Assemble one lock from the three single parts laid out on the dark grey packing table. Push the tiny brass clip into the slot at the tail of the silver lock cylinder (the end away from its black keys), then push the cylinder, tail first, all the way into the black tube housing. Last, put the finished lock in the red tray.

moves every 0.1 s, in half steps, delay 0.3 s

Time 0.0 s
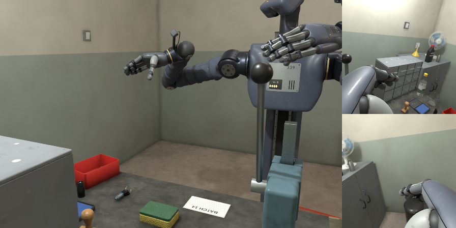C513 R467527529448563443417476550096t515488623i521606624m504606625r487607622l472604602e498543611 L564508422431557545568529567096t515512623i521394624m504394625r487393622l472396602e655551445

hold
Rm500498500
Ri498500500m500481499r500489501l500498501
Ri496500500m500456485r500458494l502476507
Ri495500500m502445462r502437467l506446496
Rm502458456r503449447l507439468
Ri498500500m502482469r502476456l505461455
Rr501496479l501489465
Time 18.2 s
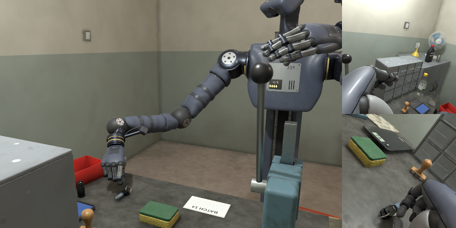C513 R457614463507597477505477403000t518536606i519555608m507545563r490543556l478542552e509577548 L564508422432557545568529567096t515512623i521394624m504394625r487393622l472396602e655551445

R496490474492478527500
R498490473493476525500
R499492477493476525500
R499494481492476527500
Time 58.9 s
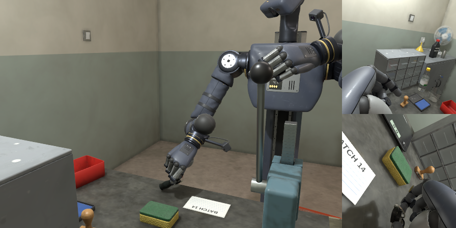C513 R501609462466594506457490410006t518532606i518561608m506545563r490543555l478542551e525591557 L551523430431558542564523573024t515482625i515427625m506457574r490460566l479461560e651560451

R494488500482508473500 L445582535507490495500e503514507
R492490501482508471500 L452588530505488496500t500502500e505514507
R492490501482508471500 L459592527507490495500e504516509
R493490503484508470500 L461594527507492495500e492524518
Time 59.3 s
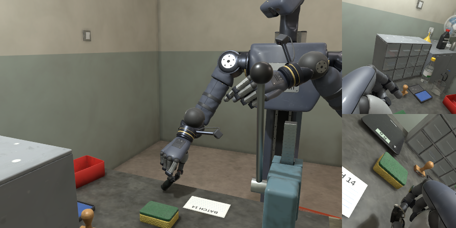C513 R501607461484599495451488414006t518532606i518561608m506545563r490543555l478542551e525592559 L539538438430559540560516579022t515479624i515428625m506456574r490460566l479461560e650563452

R493494503484508470500 L463596526504490494500
R491494504482510471500 L463596526504490494500
R489496504482510471500 L461594527507490495500
R490500506482508473500 L463594526507490495500
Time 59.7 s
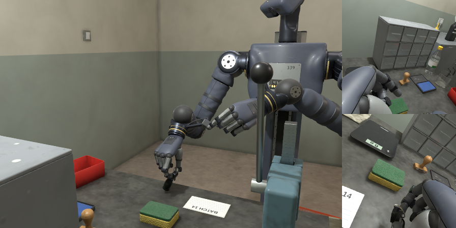C513 R500605461509598480442489419006t518532606i518561608m506545563r490543555l478542551e527593562 L529562445430561537553510584025t515481624i515426626m506457575r490460566l479461560e649569457

R490500506482508473500 L461596527505492496500
R491502506484508470500 L460596525505492496500e468528543
R491504506484508472500 L458594524504492494500e466518538
R491504504486508476500 L456590524503494497500e466504522
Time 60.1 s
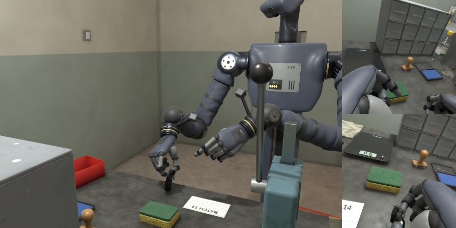C513 R498604462525591467435491425006t518532606i518561608m506545563r490543555l478542551e529595564 L522580450430561536548505587025t515481624i515426626m506457575r490460566l479461560e645577465

R494502502488506481500 L458580524501496497500e467490509
R496502501491502489500 L462568518e465484505
R499500503496500495500 L472548511500498500500e471486503
L484530509e482488499
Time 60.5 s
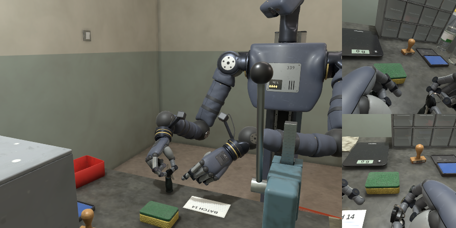C513 R497605462541579454429497430006t518532606i518561608m506545563r490543555l478542551e532597566 L511603456430563534544500590025t515481624i515426626m506457575r490460566l479461560e636580473

L493512503
hold
hold
hold
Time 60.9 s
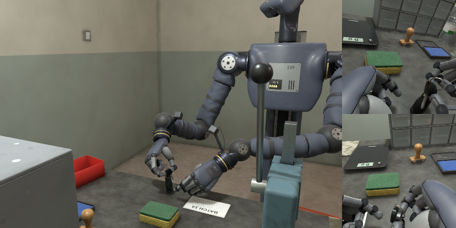C513 R497605462543577453429497430006t518532606i518561608m506545563r490543555l478542551e533597567 L506611458430563534543500590025t515481624i515426626m506457575r490460566l479461560e631577473

R502502499500500506500t500521487
R504504499503500512500 L501502502
R506504498503500514500 L491508506e489494500
R504506499502500514500 L480514510e478486500
R502508499502500510500 L473514513e471482503
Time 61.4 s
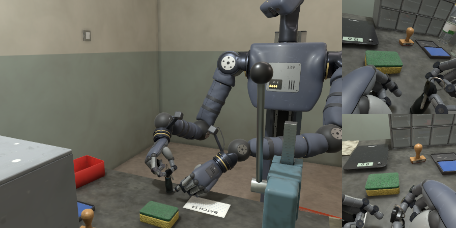C513 R497605462541578453429495430006t517532606i518561608m506545563r490543555l478542551e533597567 L506611458430563534543500590025t515481624i515426626m506457575r490460566l479461560e631577473

R500508500 L472514516e468482506
L474510515e469484508
L478504511e473486509
L487502505
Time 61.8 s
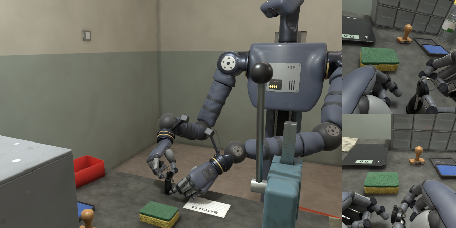C513 R497607462534582455430490430006t517532606i518561608m506545563r490543555l478542551e534597567 L502614461430563534544500590025t515481624i515426626m506457575r490460566l479461560e625574474

hold
hold
Lt500496500i500506499
Lt500495500
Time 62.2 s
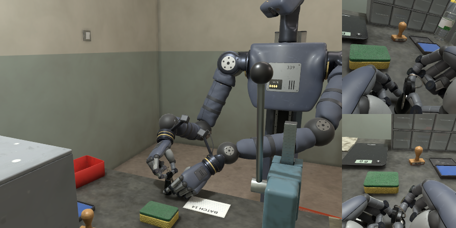C513 R497607462534582455430490430005t517533606i518561608m506545563r490543555l478542551e534597568 L498615463430563534543500590025t515481624i515426626m506457575r490460566l479461560e621572475

Li500506500
Lt500496500i500504500
Lt500497500i500504500
Lt500497500i500505500
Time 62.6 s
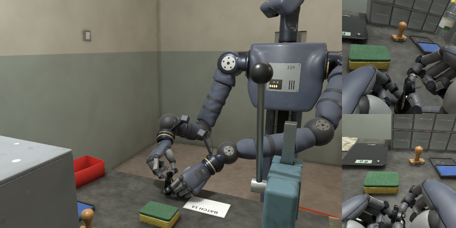C513 R497607462534582455430490430005t517533606i518561608m506545563r490543555l478542551e534597567 L498615463430563534543500590018t515476624i515431625m506457575r490460566l479461560e621572475

Lt500497500i499500500
Lt500497500i500499500
Lt500496500
hold
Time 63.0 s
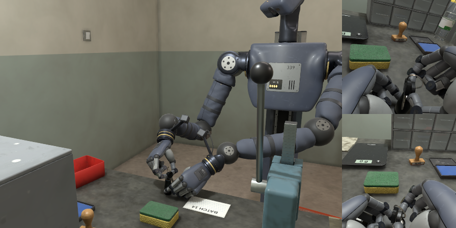C513 R497607462534582455430490430005t517533606i518561608m506545563r490543555l478542551e534597568 L498615463430563533543500590014t515474624i515433626m506457575r490460566l479461560e621572475

Lt500497500
Lt500497500
Lt500497500
Lt500493498i501509498m500500499l500500499
L500500500t502478492i504525492m500500497r500500498l500500498
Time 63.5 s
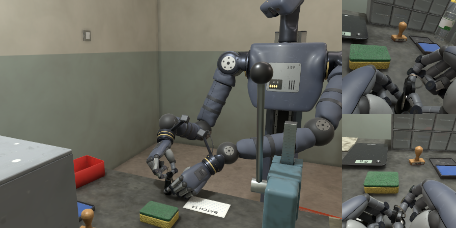C513 R497607462534582455430490430005t517533606i518561608m506545563r490543555l478542551e534597568 L498615463430563534543500590009t515469624i515432626m506457575r490460566l479461560e622572475

Lt504464482i506537482r500500497l500500497
Lt505462480i507539480m500500497r500500497
Lt505461479i506539479m500500497r500500497l501500497
Lm500500497r500500497
Lm500500497r500500497l501499498
Lm500500497r500500497l500500498
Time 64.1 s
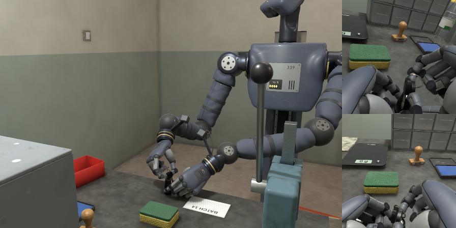C513 R497607462534582455430490430005t517533606i518561608m506545563r490543555l478542551e534597568 L498615463430563533543500590006t516466624i516435625m506457571r490460563l479461557e621572475

hold
Lm500500497r500499497l500500498
hold
R501500502 Lm500500497
R501496502 Lm500499498r499499499l500499499
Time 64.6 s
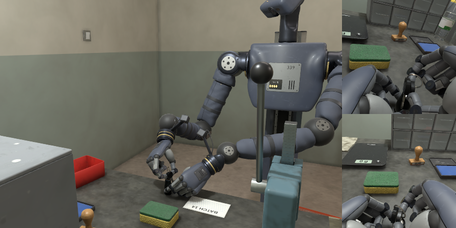C513 R497607462534582455430490430005t517533606i518561608m506545563r490543555l478542551e534597567 L498615463430563533543500590006t515466624i516435625m506456565r491459557l479460552e622572475

R500492500t503520487
R502488499
R502486499 Lm500499499r500498499l500499499
R500486500
R500486500
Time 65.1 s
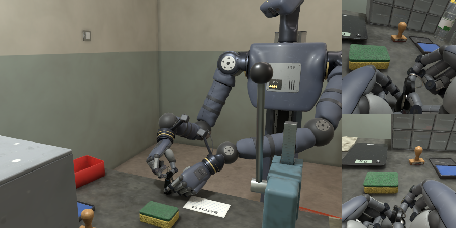C513 R497606462534583455430491430006t517532606i518561608m506545563r490543555l478542551e534597567 L498614463430563534543501590006t516466624i516435625m506456563r490458557l478459552e622572475

R500486500
R500486500
hold
hold
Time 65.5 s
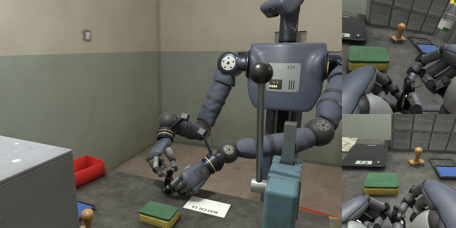C513 R497605462534583455430491430005t516533607i518561608m506545563r490543555l478542551e533597567 L498614463429562534544501590007t516466624i516435625m506455563r490457556l478458551e622572475

hold
R500498500
R500506500
R500510500
R501510502t503516491i504482489
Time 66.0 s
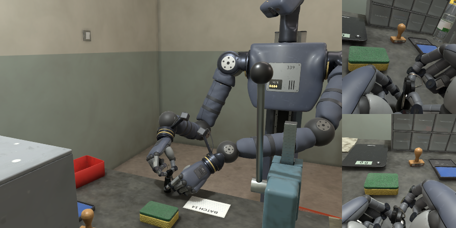C513 R497605462534583455430491430005t516533606i518561608m506545563r490543555l478542551e533597567 L498614463429562534544501590007t516466624i516435625m506455563r490457556l478458551e622572475

R503508501t500506498i501493497
Rt499499500i500501500
Rt499498500i500502500
Rt499496500i500502500
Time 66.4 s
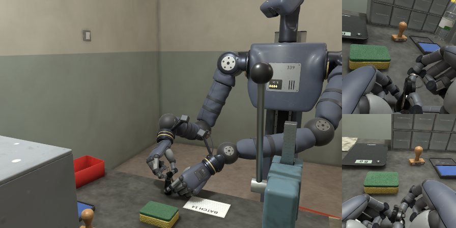C513 R497607462534582454430490430005t517533606i518561608m506545563r490543555l478542551e534597568 L498615463430563533543500590006t515466624i516435625m506455563r490457556l478458551e622572475

Rt500496501i500502500
Rt500497500i500502500
Rt500499500
R500498500i500501499m500499503r500498502l500499502
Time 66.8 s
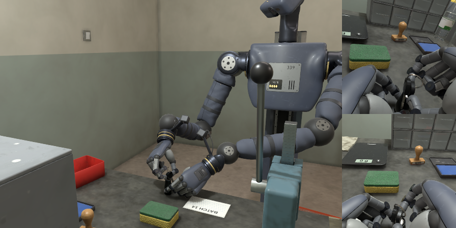C513 R497607462534582455430490430011t516529607i518564609m506545563r490543555l478542551e534597568 L498615463430563534543500590006t515466624i516435625m506455563r490457556l478458551e622572475

R500488500m500498507r500499504l500499503
R501478502t501501500m500498507r500498507l501498506
R501478502m500499507l501499504
R503482501m500500505r500500504
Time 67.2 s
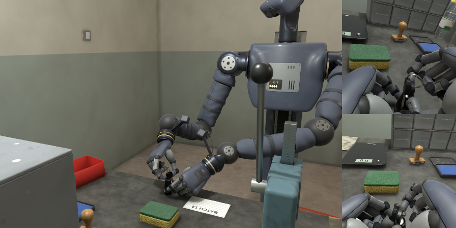C513 R497606462534582455430490430012t516527607i518566608m506544566r490542557l478541552e534597568 L498615463430563534543500590006t515466624i516435625m506455563r490457556l478458551e622572475

R503490501r500500502l500500502
R500496500r500500502
Rr500500502
Rt500505500i500495500m500500501r500499502l501499502
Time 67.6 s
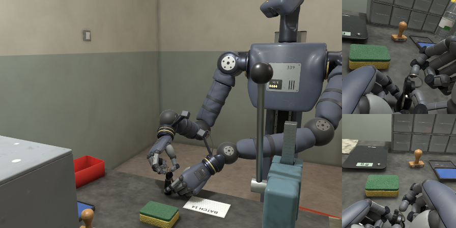C513 R498603463534582455430490430011t517528607i518566608m506543573r490541563l478540557e533597567 L498615463430563534543500590006t515466624i516435625m506455563r490457556l478458551e622572475

hold
Ri500495500
Ri501495500
Ri501495500
Rt500501500i501495500
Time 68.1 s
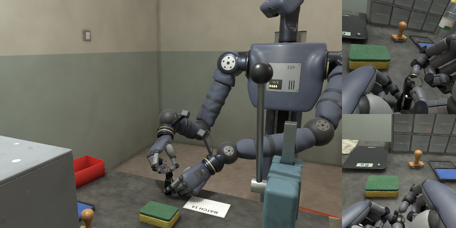C513 R498602462534582455430490430005t517532607i518562608m506543574r490540566l479539559e533597567 L498615463430563534543500590006t515466624i516435625m506455563r490457556l478458551e622572475

Rt500503500i500500499
Rt500500499i500499499
Rt501503497i501495497m500500499r500500499l500501499
Rm500500498r500500498
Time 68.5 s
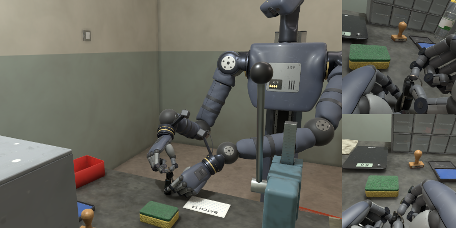C513 R498602462534582455430490430002t517534607i519558609m506543574r490540566l479539559e533597567 L498615463430563534543500590006t515466624i516435625m506455563r490457556l478458551e622572475

Rt501503498i501495498m500500497l500501498
Rt500503499i500496498m500500497r500500498
Rt500504499i500495498m500500497r500501498l501500498
Rt500505499i501494498m500500497r500500497l501500498 Lt507462479
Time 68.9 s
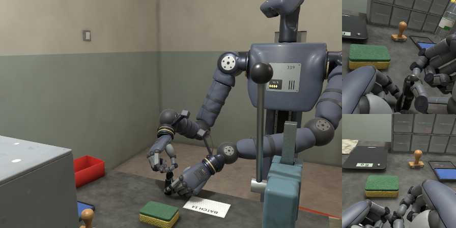C513 R498602462534582455430490430000t518536605i519555607m506543573r490540565l478539558e533597567 L498615463430563534543500590006t515466624i516435625m506455563r490457556l478458551e622572475

Rt500506498m500500497r500500497l501501498
Rt500506497i501493497m500500497r500500497l500500498
Rt500507497i501492496l500500498
R503502501t500508496i501491495m500501498r500501498l500500498
R503506501i502491495m500501499
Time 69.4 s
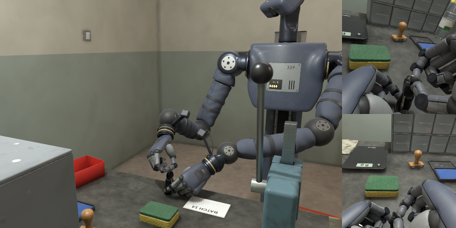C513 R497602462534582455430490430000t518537605i519554607m506543568r490540561l479540555e533597567 L498615463430563533543501590007t516467624i516435625m506455563r490457556l478458551e622572475

R500510500500500500500t500509495i502490494
R500514500i502489494m500500501l500500501
R503516501t500509495r500500501 L498498501502500499500
R503520501t500509496i501489494
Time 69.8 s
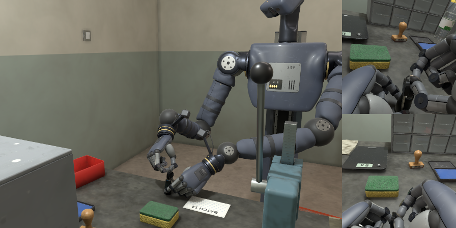C513 R498602462534582454429490430000t518538605i519554607m507544566r490541559l478540553e533597567 L498615463430563533543501590007t516467624i516435625m506455562r490457556l478458551e622572476

R503522501i501488493
hold
Rt501511495m500500499r500500499l501500499
R502522499t501512494i502487492
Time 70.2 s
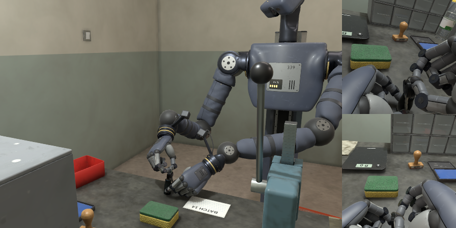C513 R497603462533582453429489430000t519539604i520553607m507544567r490541560l478540554e533597568 L498615463430563533543500590005t516465623i515435625m506455562r490457556l478458551e621572476

hold
hold
R504528500t501513493i503486491r500501499l500501500
R504532500
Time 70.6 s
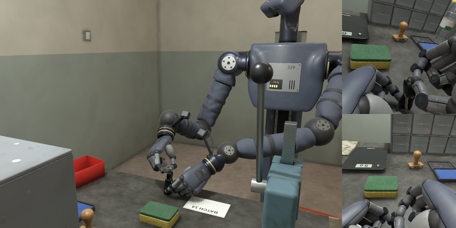C513 R497603462533582453429489430000t519539604i519553606m507544566r490541559l479540553e533597567 L498615463430563533543500590005t516465623i515435625m506455562r490457556l478458551e621572476

R504536500
R504540499t501515493i503484491m500500499l500500499
hold
R504540500
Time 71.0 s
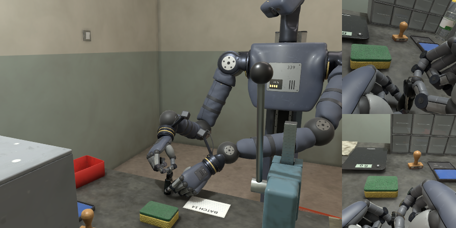C513 R497603463533582453429488430000t519539603i519553606m507544566r490542558l478541553e534597568 L498615463430563533543500590005t516465623i515435625m506455562r490457556l478458551e621572476

Rt501516492i503483490m500500499r500500499 Lt505464481
hold
Rt501517491i503482489
hold
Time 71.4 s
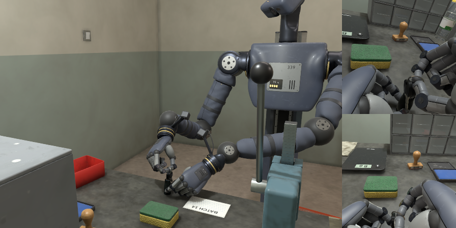C513 R497603463533582452429488431000t519539603i519553606m507544565r490542558l478541552e534597568 L498615463430563533543500590005t516465623i515435625m506455562r490457556l478458551e621572476

Rt502518490i504481488m500501499r499501499l500501499
R506544500
R506548500
R506554500
R506556500
R508556499
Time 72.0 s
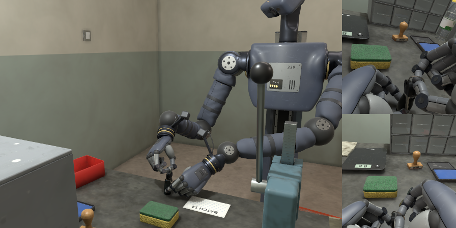C513 R497603463532582452429488431000t519539603i519553605m507545564r490543557l478542551e534597568 L498615463430563533543500590005t516465623i515435625m506455562r490457556l478458551e621572476

R508556499
hold
hold
R509556501
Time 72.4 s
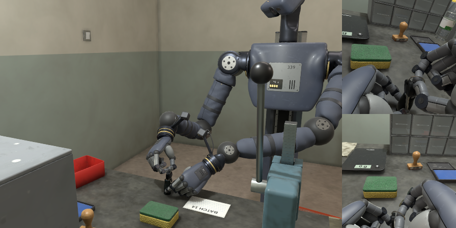C513 R497604463532581452429487431000t520539602i519553605m507545564r489543557l478542551e534597568 L498615463430563533543500590005t516464623i515435625m506455562r490457556l478458551e621572476

R510558503
R510558503
R510558503
R510558503
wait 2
R509548501
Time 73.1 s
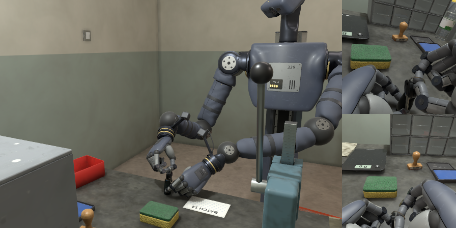C513 R497604463532581451429486431000t520539602i519553605m507545564r489543557l478542551e534597569 L499615463430563533543500590005t516465623i515435625m506455562r490457556l478458551e621572476

R507538501
R506526500
R504512499
R504502499 L497500499
R502496499t501519488i504481486m500500499r500500499 Lt504472487i505530487
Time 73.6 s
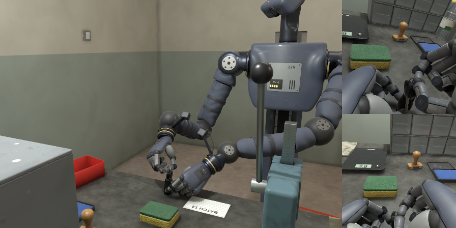C513 R497603463532582453429488430000t520539603i519553605m507545564r489543557l478542551e533597568 L498615463430563533543500590005t515465623i515435625m506455562r490457556l478458551e621572475

R502494499 Lt501490497i501511497
Lt500501500i500499500
Rt502518488i504482486 Lt499502500i499498500
R500500500t501514491i503485490m500500499r500501499l500500499 Lt500502499i500496500
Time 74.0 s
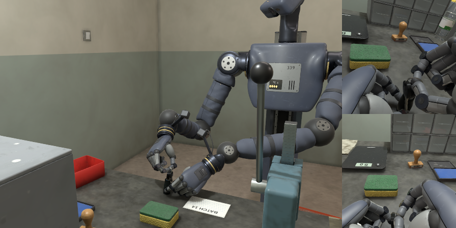C513 R497603463534583455429490430000t519540605i519553607m507545563r490543556l478542551e533597568 L498615463430563534543500590005t516465623i516435625m506455562r490457556l478458551e622572475

Rt500510494i502489493m500501498r500501498 Lt500503499i500496500
Rt500508495i502491494m500500499r500501499 Lt500515500i500488500m500501505r500502504l500501504
Lt500517500i500491500m500502507l500501503
Rm500500501 Lt500513500i500496500m500501508r500502507l501502506
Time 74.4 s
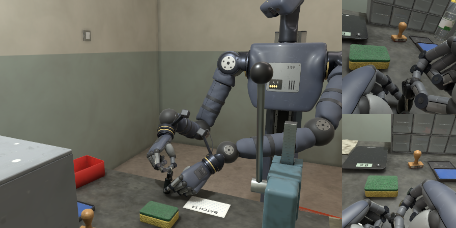C513 R497602463534582454429490430000t519540605i519552607m507545562r490543555l478542551e533597568 L498614463430563534543500590011t515470624i515432625m506455562r490457556l478458551e622572475

Lt500503500m500500506r500500504l500500503
Lm500500505r500500504l500500503
Lt500497501r500500502l500500502
Lr500500502
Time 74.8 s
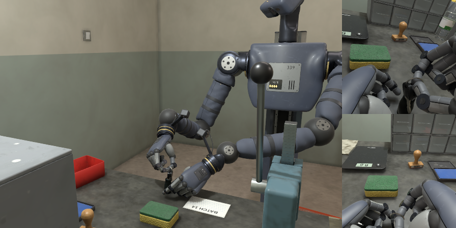C513 R497602463534582455429490430000t519539605i519552608m507545562r490544555l478542550e533597568 L498615463430563534543500590030t515485623i515423625m506456570r490459562l478460556e622572475

Lr500500502
Ll501500501
L502500499r500501501
L517496493e518498480
R502496499 L537488485l500501501e539492458
R502478499 L559470476e564488440
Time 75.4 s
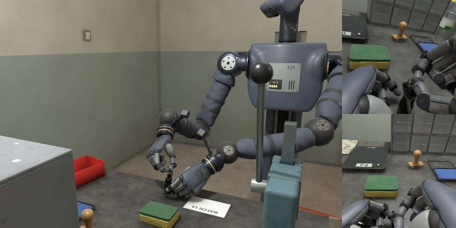C513 R497602463534582455429490430000t519539605i519552608m507546562r490544555l478542550e533597568 L498615463430563534543500590027t516482624i515424625m506457574r490459566l479460559e622572475

R500458500 L575454476e580486435
R493434503 L579440481e584484440
R480416508500502500500t501510494i502489492r500500501l501500501 L575430489e579478449
R452430519500506500500t501513492i503487490 L573426494e574474455
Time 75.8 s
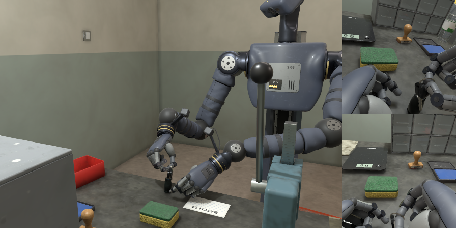C513 R497599463534582455429490430000t519539605i519552608m507546562r490544555l478542550e531596567 L508610458430563533543500590027t516482624i515424625m506457574r490460566l479461560e634570463

R423454529500508500500t501515491i503485489 L570426498e570472461
R409474532500508500500t502517489i503483487 L564432498e562470466
R406484534500510500500t502519487i504482485 L556440499e552470473
R406492534500510500500t503519486i505481484 L540456499
